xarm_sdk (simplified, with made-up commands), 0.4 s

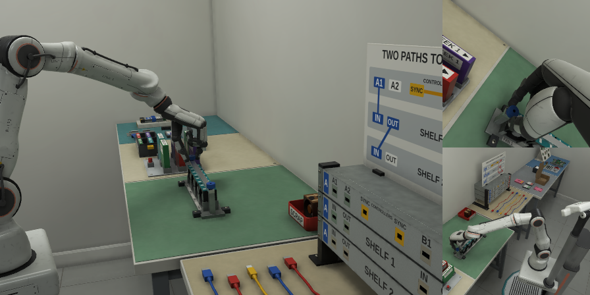R 682 208 100, 4 -1 -100, 98 -20 4, 6, tips 13 46 177, 29 84 179, 9 63 99, -14 58 89, -31 58 80. Base. Camera 120 -1239 530, 41 88 -25, 90 -43 -4
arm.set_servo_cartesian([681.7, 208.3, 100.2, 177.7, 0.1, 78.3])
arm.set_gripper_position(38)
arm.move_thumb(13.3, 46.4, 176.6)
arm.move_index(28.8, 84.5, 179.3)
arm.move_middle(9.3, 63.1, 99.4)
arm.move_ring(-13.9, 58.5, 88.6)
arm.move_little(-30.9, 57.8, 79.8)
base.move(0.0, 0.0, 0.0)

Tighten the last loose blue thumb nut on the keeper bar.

arm.set_servo_cartesian([681.4, 208.3, 100.4, 177.7, 0.1, 78.3])
arm.set_gripper_position(53)
arm.move_thumb(21.0, 42.8, 175.8)
arm.move_index(22.1, 87.1, 178.1)
arm.move_middle(9.3, 63.0, 98.6)
arm.move_ring(-13.9, 58.4, 88.3)
arm.move_little(-30.3, 57.8, 79.4)
